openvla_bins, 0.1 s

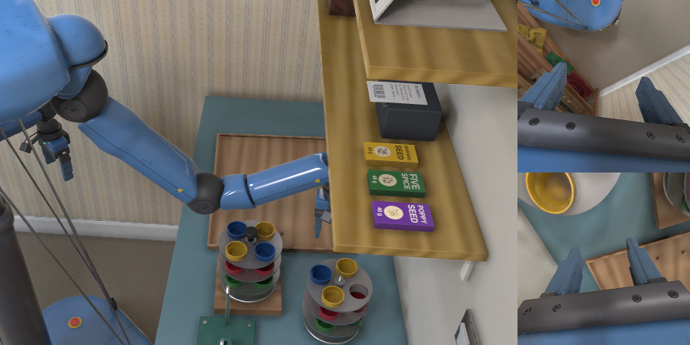R 181 150 1460, -2 77 63, -99 -11 12, 59. L -604 -15 1781, -4 75 66, -70 -49 52, 94. Base. Camera 2085, 5 -76 -65

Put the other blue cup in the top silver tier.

122 121 145 128 118 118 160 128 128 128 128 128 128 255 128 128 128
